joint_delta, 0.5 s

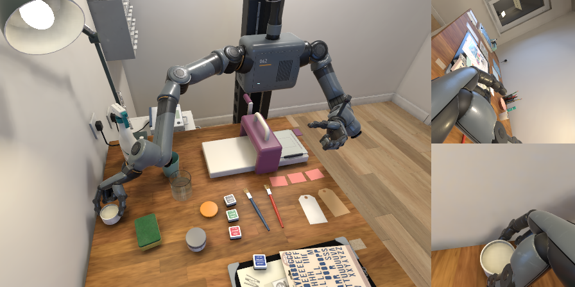R joints 61 78 -86 56 56 -51 142, 634 -752 788, 60 -18 -78, -39 -92 -8, 32, tips 16 13 124, 26 78 125, 6 45 64, -14 43 57. L joints 31 27 -25 95 -103 19 -111, 619 -57 959, 11 -97 20, -98 -8 15, 51, tips 17 0 123, 28 -92 125, 6 -43 75, -13 -40 67. Torso joints 462. Camera 1111 -514 1446, -73 16 -67, 22 98 0

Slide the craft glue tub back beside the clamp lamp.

R488487500485496512508485t502515498i499485498m500500500r500500500 L500500500499500500499501t500501500i500500500m500500500r500500499
